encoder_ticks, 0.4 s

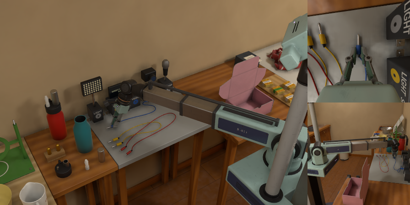R joints -27 87 143 188 21 -76 -63, 763 446 20, 2 40 -91, 100 -7 0, 13. Torso joints 654. Base. Camera -533 1011 1248, 67 -42 -61, -53 -85 0
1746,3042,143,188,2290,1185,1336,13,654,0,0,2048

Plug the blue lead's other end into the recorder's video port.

1745,3053,142,187,2288,1176,1341,0,654,0,0,2048
